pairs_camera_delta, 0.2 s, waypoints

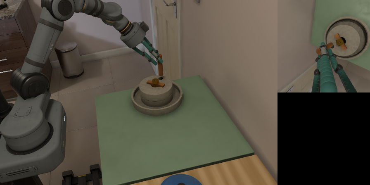R 88 -150 1192, 67 57 47, -30 79 -53, 25. Camera 1593, -11 -79 -60

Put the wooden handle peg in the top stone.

position x=-1 y=+3 z=+24 rotation rx=+0.5 ry=-1.2 rz=-1.0 grip=-25
